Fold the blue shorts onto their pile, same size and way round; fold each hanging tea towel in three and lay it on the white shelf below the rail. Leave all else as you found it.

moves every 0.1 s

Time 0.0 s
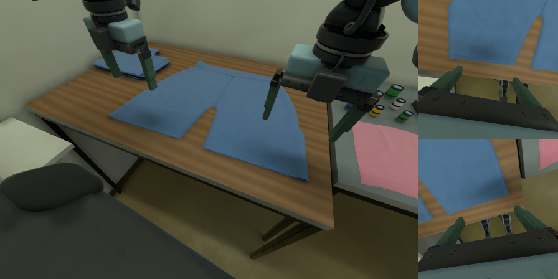C549 R538559310500600500588500452110e590520256 L449556350501600501588500453110e386499305 E528549

hold
E509494
E533478
E566456
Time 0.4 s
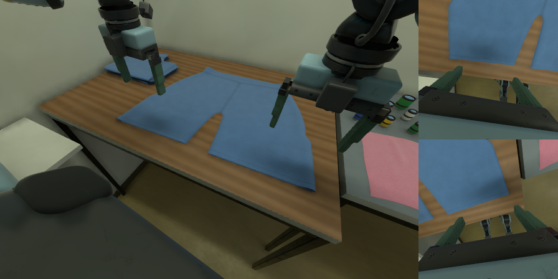C548 R541559308500600500586500449110e590521251 L454556351501600501586500449110e389499309 E531548

E599434
E622419
E631413
E625417
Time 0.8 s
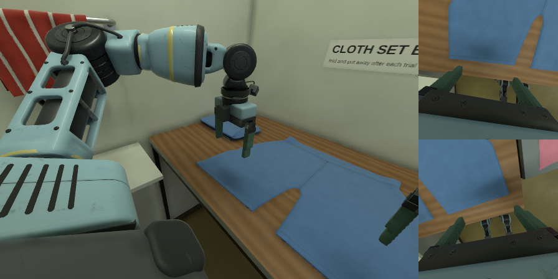C527 R572565271500600500546500411110e585527197 L521562353501600500547500412110e443505351 E562527

E603431
E569453
hold
hold
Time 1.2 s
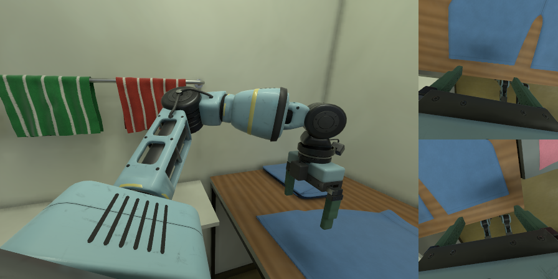C515 R581569246500600500518500402110e571531171 L555566339501600500519500402110e481509361 E579515

hold
hold
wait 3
E493506
E472519
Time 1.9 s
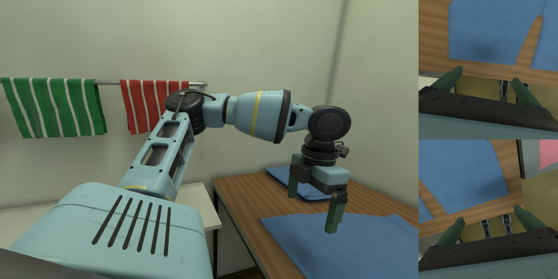C515 R581569245500600500518500402110e571531171 L556566339501600500518500402110e481509361 E580515

E443539
E410560
E382579
E361593
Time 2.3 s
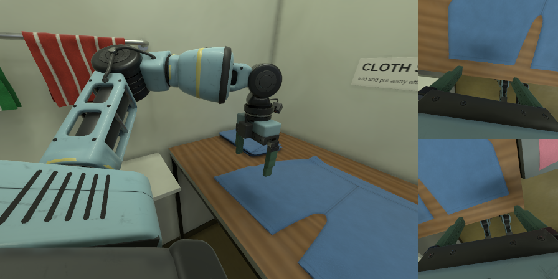C528 R571565273500600500549500413110e586527199 L517562354501600500549500413110e440505350 E561528

E349602
E346604
E353599
E370587
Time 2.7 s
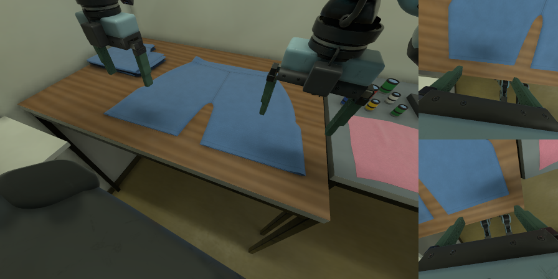C554 R530558315500600500592500461110e587519266 L438555345500600501592500462110e379498295 E523554

E396569
E428548
hold
hold
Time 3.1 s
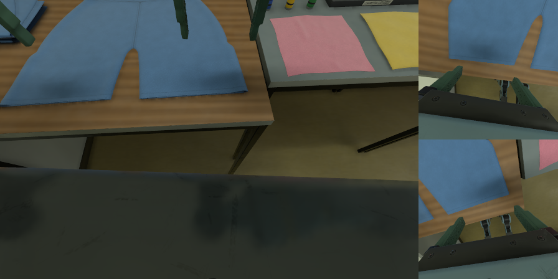C568 R498555326500600500600500498110e570516301 L402551320500600501600500498110e366495251 E501568

hold
hold
hold
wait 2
L505501504
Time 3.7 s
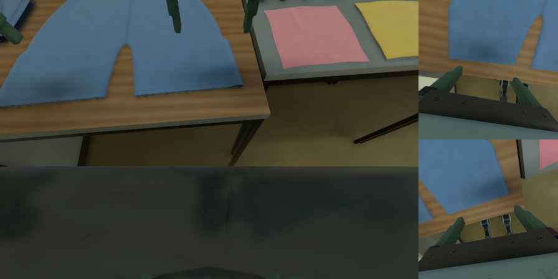C569 R497554326500600500600500500110e568516303 L400551318500600501600500500110e366495249 E500569

L511501508
L518502514501500500500
L525502520502500500500
L531503524502500500500
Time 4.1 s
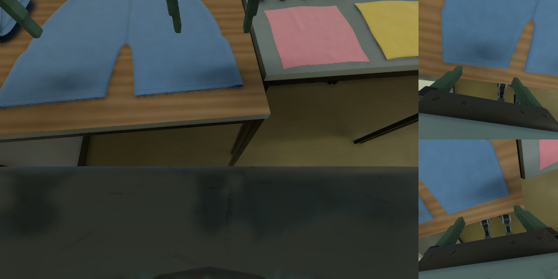C569 R497554326500600500600500500110e569516303 L408552324500600502600500500110e371491256 E500569

L534503526502500500500
L536503527502500500500e521502532
L536503527502501500500e516513534
L531504525502500500500e514516531
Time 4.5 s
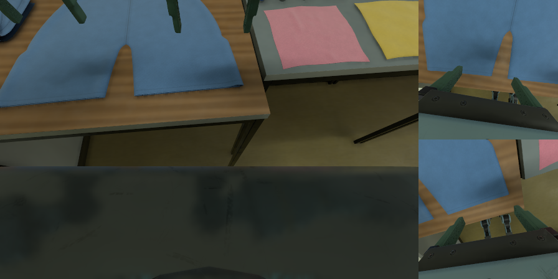C569 R497554326500600500600500500110e568516303 L423553336500600504600500500110e381491270 E500569

L528503522502500500500e514514526
L521502516e511511519
L513501510502500499500e506507511
L506501505
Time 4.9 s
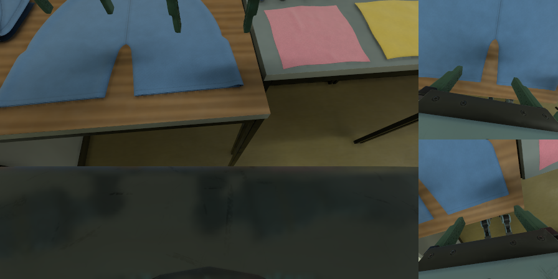C569 R497554326500600500600500500110e568516303 L433554343500600507600500500110e386496278 E500569

hold
L500500500500500500500
hold
E502498
E518485
E546461
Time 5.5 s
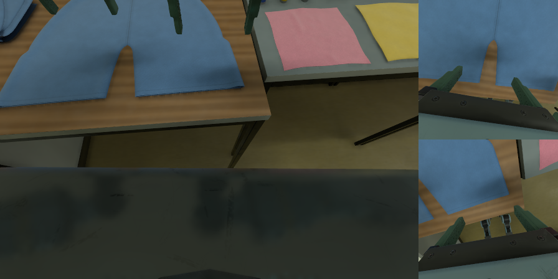C568 R498554326500600500600500498110e570516301 L435554344500600507600500498110e387496281 E501568

E580432
E609408
E625394
E625394
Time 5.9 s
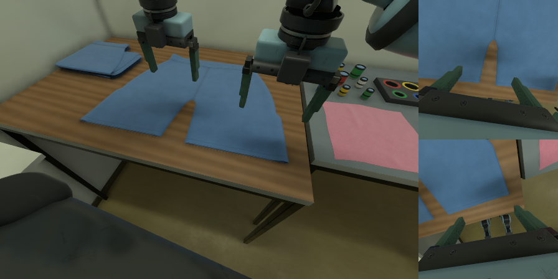C551 R527558316500600500594500465110e586520269 L473558355503600506594500465110e407500310 E520551

E608409
E577435
hold
hold
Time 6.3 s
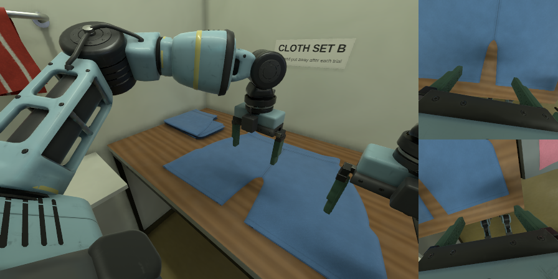C529 R559565290500600500568500427110e591526222 L529564348505600505568500427110e449506339 E547529

hold
hold
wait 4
L500499501
L498498502501499500500
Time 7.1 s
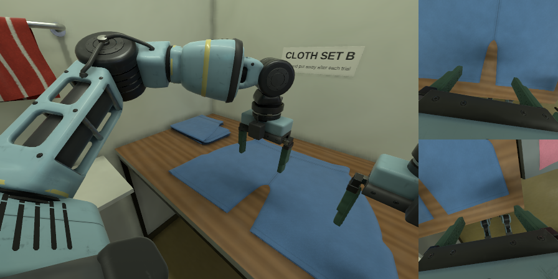C528 R561565289500600500567500425110e591526220 L531565348505600505567500426110e451507339 E548528

L496497504501499499500
L494497506501498499500
L492496508502497499500
L490494509502497498500e487494498
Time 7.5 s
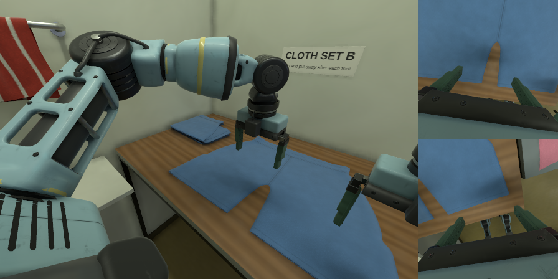C528 R561565289500600500567500425110e591526220 L529563350506600507569501428110e448506339 E548528

L488493511502497497500e485493497
L486493512502496497500e483494497
L484492513503495497500e481496498
L483491513503495497500e479495497
